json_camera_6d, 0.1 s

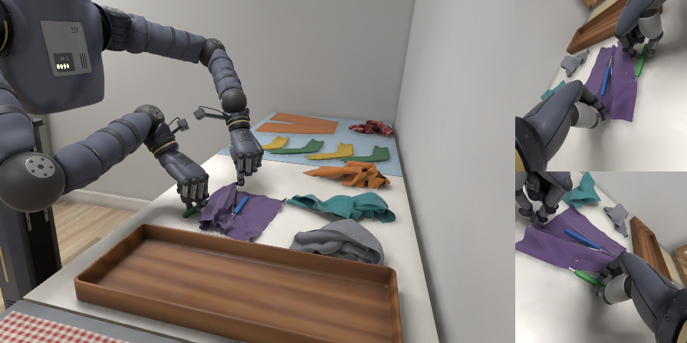R -150 82 888, -2 94 33, 89 16 -43, 0, tips 15 36 123, 16 58 124, 7 45 63, -10 42 56, -22 42 51. L -44 25 1008, -2 95 31, -37 -30 88, 0, tips 10 -42 124, 17 -49 125, 7 -45 63, -10 -43 56, -22 -42 51. Base. Camera 401, 4 -94 -34
{"right": {"position": [-0.150, 0.082, 0.888], "rotation": [0.455, -0.288, 0.842, 0.890, 0.163, -0.425], "gripper": 0.000, "thumb": [0.015, 0.036, 0.123], "index": [0.016, 0.058, 0.124], "middle": [0.007, 0.045, 0.063], "ring": [-0.010, 0.042, 0.056], "little": [-0.022, 0.042, 0.051]}, "left": {"position": [-0.044, 0.025, 1.008], "rotation": [-0.928, 0.099, -0.359, -0.372, -0.297, 0.879], "gripper": 0.000, "thumb": [0.010, -0.042, 0.124], "index": [0.017, -0.049, 0.125], "middle": [0.007, -0.045, 0.063], "ring": [-0.010, -0.043, 0.056], "little": [-0.022, -0.042, 0.051]}, "base": [0.000, 0.000, 0.000]}

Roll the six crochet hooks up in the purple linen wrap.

{"right": {"position": [-0.153, 0.084, 0.882], "rotation": [0.456, -0.287, 0.843, 0.890, 0.164, -0.425], "gripper": 0.000, "thumb": [0.016, 0.047, 0.120], "index": [0.018, 0.047, 0.120], "middle": [0.007, 0.045, 0.063], "ring": [-0.011, 0.042, 0.056], "little": [-0.021, 0.042, 0.051]}, "left": {"position": [-0.044, 0.025, 1.008], "rotation": [-0.928, 0.099, -0.359, -0.372, -0.297, 0.879], "gripper": 0.000, "thumb": [0.016, -0.057, 0.119], "index": [0.020, -0.033, 0.118], "middle": [0.007, -0.045, 0.062], "ring": [-0.011, -0.042, 0.056], "little": [-0.021, -0.042, 0.051]}, "base": [0.000, 0.000, 0.000]}
